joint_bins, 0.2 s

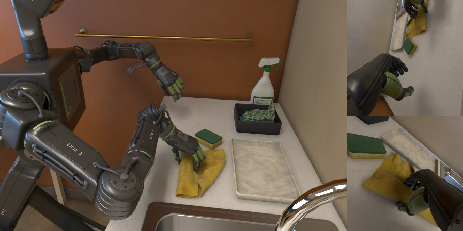R joints 65 33 -77 117 31 -91 87, 477 -77 931, 6 7 -100, 99 -14 5, 41, tips 15 21 124, 21 75 126, 4 78 125, -13 74 122, -28 72 109. L joints 72 73 -64 130 71 -62 -4, 439 242 1041, 32 22 -92, -57 82 0, 42, tips 15 -19 124, 21 -75 125, 4 -76 126, -13 -76 122, -28 -77 109. Torso joints 442. Base. Camera 382 -795 1483, 6 89 -46, 100 -6 0

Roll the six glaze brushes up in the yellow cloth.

127 128 128 131 127 126 130 69 128 127 129 128 128 128 128 128 128 128 128 128 128 128 128 128 128 128 128 128 128 128 110 128 128 128 128 128 128 128 128 128 128 128 128 128 128 128 128 128 128 128
